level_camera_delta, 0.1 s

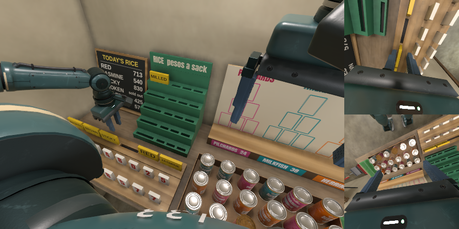R 144 153 133, 0 100 0, -83 0 56, 110. L -228 461 434, 1 100 1, -42 1 -91, 28. Base. Head 34 43. Camera 623, 0 68 73, 100 0 0

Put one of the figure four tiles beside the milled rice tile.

R500500500 L476533469499500500500 B500500500 E500500
